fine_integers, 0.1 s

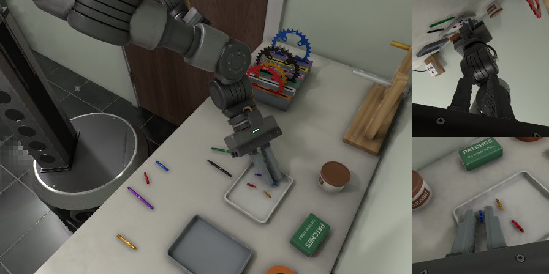R 680 -567 23, 37 -71 -60, -89 -46 0, 13. L 566 -289 141, 41 -89 -17, 69 19 70, 20. Camera 527 -906 594, 3 63 -78, 100 -8 -3
68045,-56684,2281,21056,-12748,10448,1348,56564,-28872,14086,14340,10034,-2575,2007

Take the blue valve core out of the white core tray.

68091,-56742,2067,21058,-12734,10477,1348,56509,-28884,14127,14357,10010,-2553,2007
